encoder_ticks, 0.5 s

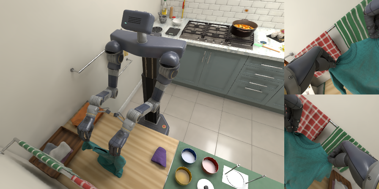R joints 2 31 -17 94 0 -56 10, 645 -90 1088, 51 9 -85, 84 14 52, 0, tips 14 43 124, 21 49 125, 2 51 127, -13 47 121, -28 49 109. L joints -25 31 17 95 -6 -55 -2, 645 90 1089, 51 -9 -85, -85 9 -52, 0, tips 16 -41 126, 21 -54 127, 2 -48 126, -13 -47 122, -28 -49 109. Torso joints 672. Base. Camera 813 411 1899, -58 -33 -75, -44 90 -6
2067,2397,1855,3121,2047,1416,2157,0,14,43,124,21,49,125,2,51,127,-13,47,121,-28,49,109,1768,2397,2241,3123,1974,1420,2030,0,16,-41,126,21,-54,127,2,-48,126,-13,-47,122,-28,-49,109,672,0,0,2048

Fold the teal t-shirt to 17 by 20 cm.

2064,2322,1848,3172,2024,1417,2164,0,19,71,110,19,33,118,5,41,121,-13,47,121,-28,49,109,1751,2316,2243,3179,1977,1425,2052,0,18,-77,110,19,-32,117,5,-39,120,-13,-47,122,-28,-49,109,672,0,0,2048
